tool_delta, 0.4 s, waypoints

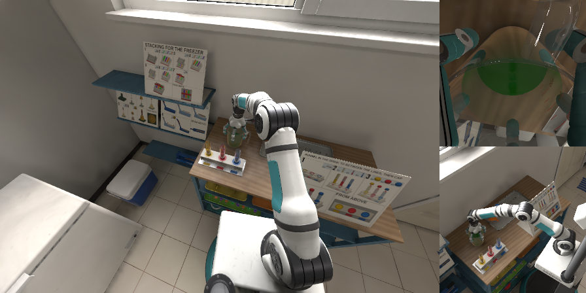R 108 720 671, 0 100 0, -83 0 -56, 116, tips 0 -67 147, 61 -20 147, 38 52 147, -40 55 147, -60 -20 147. Base. Camera 819, 0 79 61, 100 0 0

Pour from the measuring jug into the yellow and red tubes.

R500500500500500500493t500508500i492502500m497495500r502497500l505502500 B500500500
